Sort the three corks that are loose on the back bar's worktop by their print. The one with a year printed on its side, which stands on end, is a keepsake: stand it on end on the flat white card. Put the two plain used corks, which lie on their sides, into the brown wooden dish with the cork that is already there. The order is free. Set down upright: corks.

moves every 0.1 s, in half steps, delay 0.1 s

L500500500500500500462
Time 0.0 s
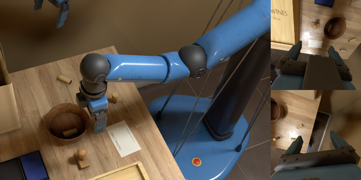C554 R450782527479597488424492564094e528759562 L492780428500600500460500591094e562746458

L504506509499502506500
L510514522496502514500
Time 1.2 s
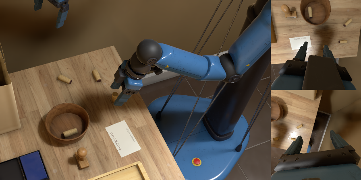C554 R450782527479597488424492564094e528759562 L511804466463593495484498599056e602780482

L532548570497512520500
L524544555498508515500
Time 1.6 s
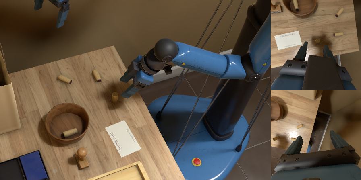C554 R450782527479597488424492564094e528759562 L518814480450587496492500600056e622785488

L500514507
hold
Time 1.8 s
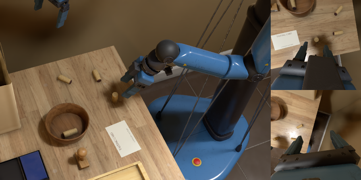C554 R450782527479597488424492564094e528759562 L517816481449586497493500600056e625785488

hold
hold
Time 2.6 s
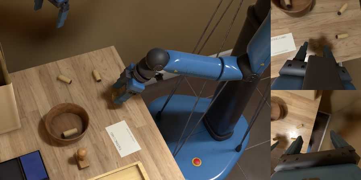C554 R450782527479597488424492564094e528759562 L511827481449586497493500600056e620784488

L488520500
L493512500
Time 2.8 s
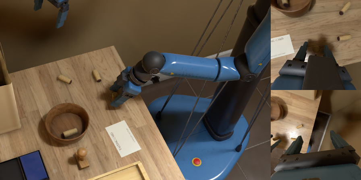C554 R450782527479597488424492564094e528759562 L508831481449586497493500600056e618784488

hold
hold
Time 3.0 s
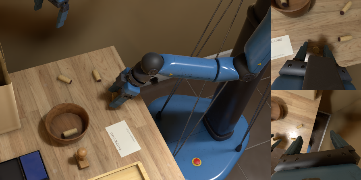C554 R450782527479597488424492564094e528759562 L508832481449586497493500600056e617784488

hold
L502500501499500502460
L502500501499500502460
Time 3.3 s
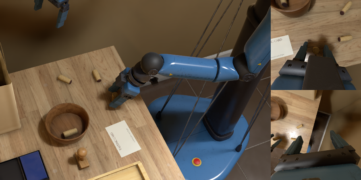C554 R450782527479597488424492564094e528759562 L508832481449586496493500600056e618784488

L501500498500500500460
hold
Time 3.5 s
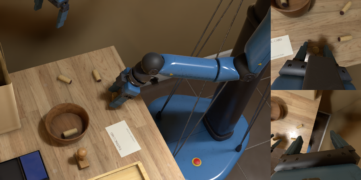C554 R450782527479597488424492564094e528759562 L508832481449586496493500600045e618784488

L500500500500500500460
L502500501500500500469
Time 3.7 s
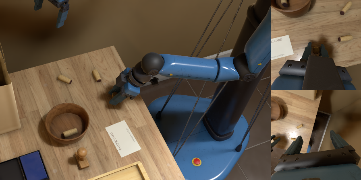C554 R450782527479597488424492564094e528759562 L508832480449586496493500600024e618784488

hold
hold
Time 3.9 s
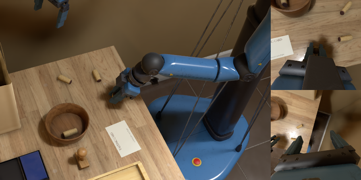C554 R450782527479597488424492564094e528759562 L508832481449586496493500600021e618784488

L500500500
hold
hold
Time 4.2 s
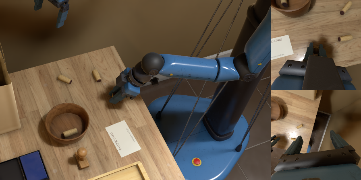C554 R450782527479597488424492564094e528759562 L508832481449586496493500600021e618784488

hold
L503484492
L507466481
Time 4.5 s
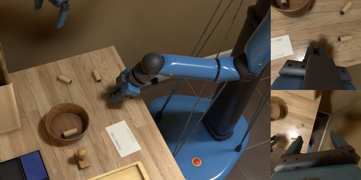C554 R450782527479597488424492564094e528759562 L508832480449586496493500600021e618784488

L518458459500496500500
L528458437500492500500
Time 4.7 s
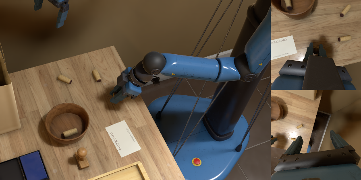C554 R450782527479597488424492564094e528759562 L510826476449586496492500600021e619784487

L533464421500490500500
L534474415500490500500
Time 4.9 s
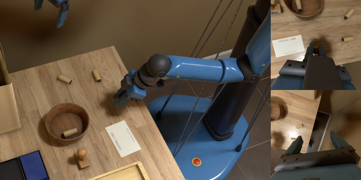C554 R450782527479597488424492564094e528759562 L513823469449586495490500599021e620784487

L532484414500490500500
L530490415500490500500
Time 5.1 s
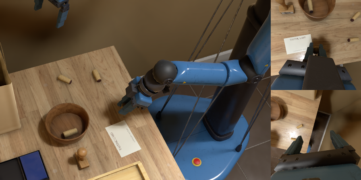C554 R450782527479597488424492564094e528759562 L516820460449586493486499599021e622785486

L525498426498492499500
L517506442498494499500
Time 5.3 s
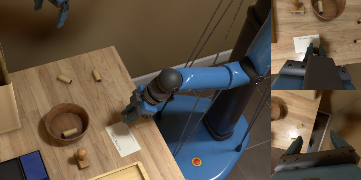C554 R450782527479597488424492564094e528759562 L520819451449586492483499598021e622785485

L507510466
L501510484500498500500
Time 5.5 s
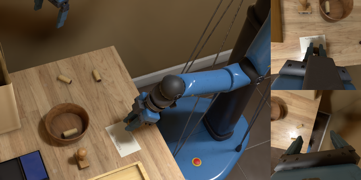C554 R450782527479597488424492564094e528759562 L521821445450586490481500598021e622784484

L499506494
hold
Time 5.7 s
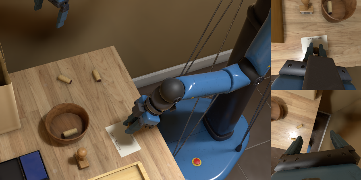C554 R450782527479597488424492564094e528759562 L521822444450586490480499598021e621784484

hold
hold
L488518500
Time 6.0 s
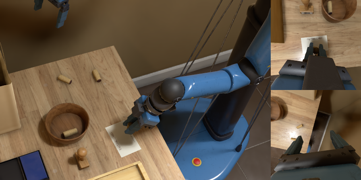C554 R450782527479597488424492564094e528759562 L521822444450586490480500598021e621784484

L478538498
L479540496
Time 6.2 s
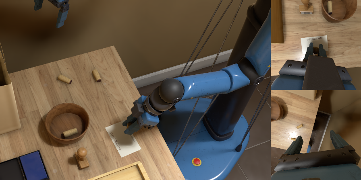C554 R450782527479597488424492564094e528759562 L519825444450586490480500598021e620784483

L485534498
L493524500
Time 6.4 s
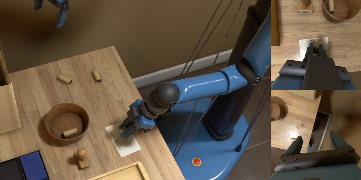C554 R450782527479597488424492564094e528759562 L517829443450586490480500598021e618784483

L500512500
L502504501
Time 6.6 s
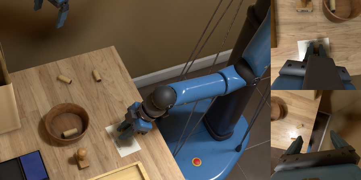C554 R450782527479597488424492564094e528759562 L516831443450586490480500598021e618784483

hold
hold
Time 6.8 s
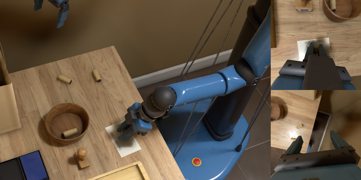C554 R450782527479597488424492564094e528759562 L516832443450586490480500598021e618784483

hold
L500500500500500500523
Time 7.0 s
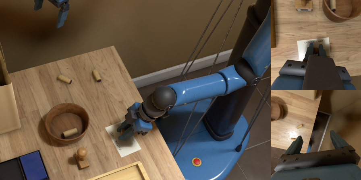C554 R450782527479597488424492564094e528759562 L516832443450586490480500598021e618784483

hold
hold
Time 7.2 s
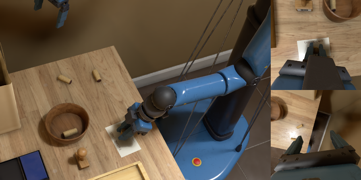C554 R450782527479597488424492564094e528759562 L516832443450586490480500598023e618784483

hold
hold
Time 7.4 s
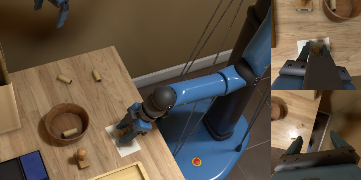C554 R450782527479597488424492564094e528759562 L516832443450586490480500598044e618784483

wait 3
L508478503500500500509
L515452507500502500500
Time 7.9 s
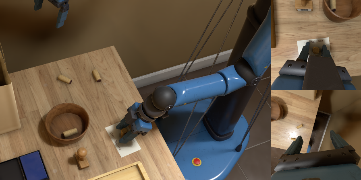C554 R450782527479597488424492564094e528759562 L517831444450586490480500598044e619784483

L520428517500514500500
L518412532500528500500
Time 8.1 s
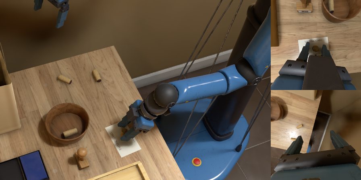C554 R450782527479597488424492564094e528759562 L518827444450586490481500598049e620784484

L507410549500538500500
L494418562500544500500
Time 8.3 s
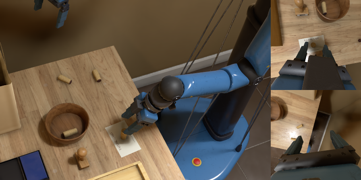C554 R450782527479597488424492564094e528759562 L520814449448586497494500600053e620784484

L481436573500548500500
L471454581502548501500
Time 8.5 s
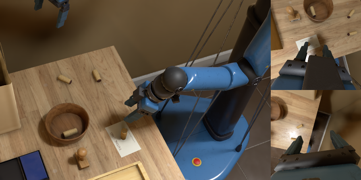C554 R450782527479597488424492564094e528759562 L519806456449586506512500599053e617784483

L464472584502548501500
L461486582500548500500
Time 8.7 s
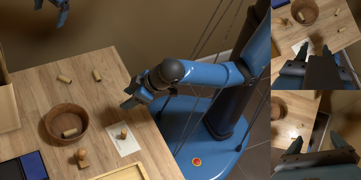C554 R450782527479597488424492564094e528759562 L516802465450585516530500596053e612783482

L459500581500548500500
L457510580502548501500
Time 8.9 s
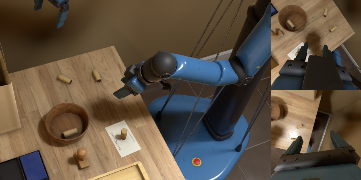C554 R450782527479597488424492564094e528759562 L511801474454585524547500588053e607782482

L457520580502548501500
L457530577502548501500
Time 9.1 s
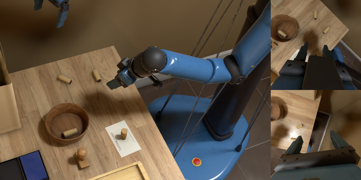C554 R450782527479597488424492564094e528759562 L508802481458585531559500581053e604781482

L458544575502546501500
L460554572502544501500
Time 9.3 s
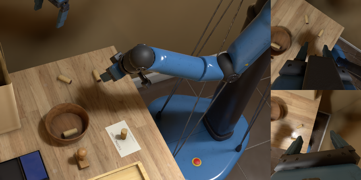C554 R450782527479597488424492564094e528759562 L501807492466585540576500565053e596778483

L470554556500536500500
L480548539499526502500
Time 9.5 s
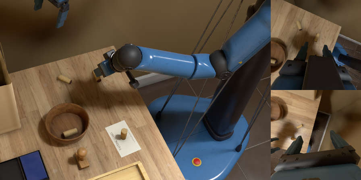C554 R450782527479597488424492564094e528759562 L497813499473585545585499552053e590776483

L489536521501516503500
L496522510500508500500
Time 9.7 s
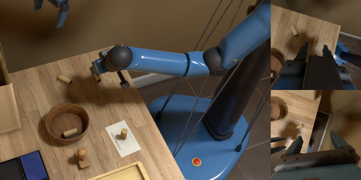C554 R449782527479597488424492564094e528759562 L496817503476585547589500546053e589775484

hold
hold
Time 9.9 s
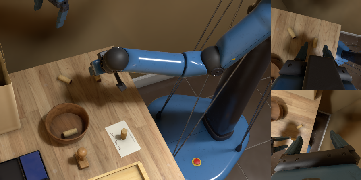C554 R450782527479597488424492564094e528759562 L495820504478585548591499542053e587774484

L500500500
hold
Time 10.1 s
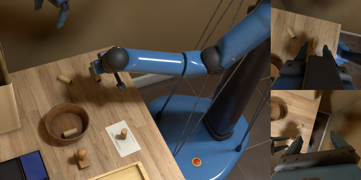C554 R450782527479597488424492564094e528759562 L495820504478585548591500543053e588774484

L499502502
L495514508
L492530516
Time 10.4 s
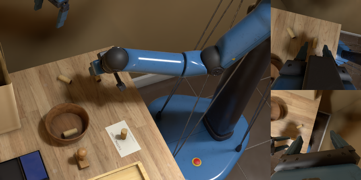C554 R450782527479597488424492564094e528759562 L495821504478585548590500543053e587774484

L490542524
L488548528
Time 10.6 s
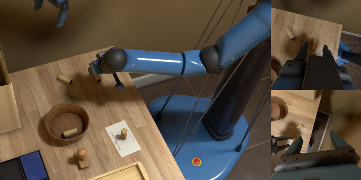C554 R450782527479597488424492564094e528759562 L494824506478585548590500543053e587774485

L488542523
L491532518
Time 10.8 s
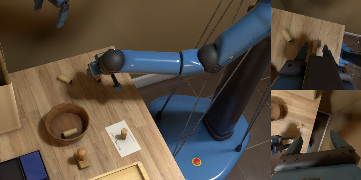C554 R450782527479597488424492564094e528759562 L493829509478585548591499542053e585773486

L494520513
L497512508
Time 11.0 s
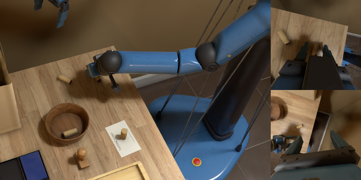C554 R450782527479597488424492564094e528759562 L491834512478585548591499543053e583772487

hold
hold
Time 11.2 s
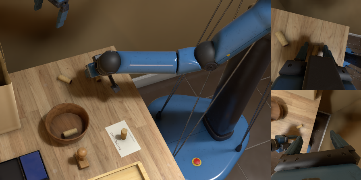C554 R450782527479597488424492564094e528759562 L491835512478585548590500543053e583772487

hold
hold
L500500500500500500460
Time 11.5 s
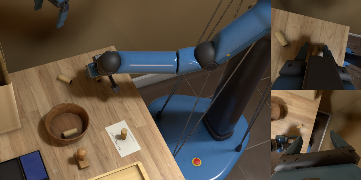C554 R450782527479597488424492564094e528759562 L491835512478585548590500543053e583772487

L500500500500500500460
L500500500500500500460
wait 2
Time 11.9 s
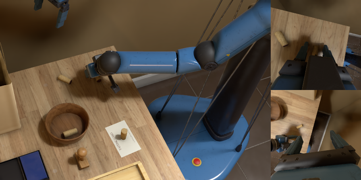C554 R450782527479597488424492564094e528759562 L491835512478585548590500543053e583772487

L502498501502500501460
L502498501502500501471
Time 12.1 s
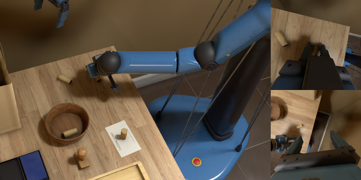C554 R450782527479597488424492564094e528759562 L491835512478585548590500543022e583772487

hold
hold
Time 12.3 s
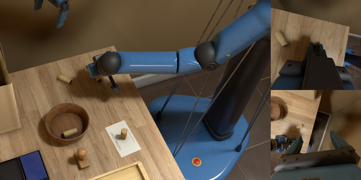C554 R450782527479597488424492564094e528759562 L491835512477585548590500543020e583772487

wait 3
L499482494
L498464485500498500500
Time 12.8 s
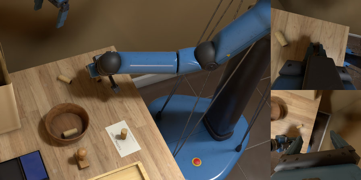C554 R450782527479597488424492564094e528759562 L491834512478585549590500543020e583772486

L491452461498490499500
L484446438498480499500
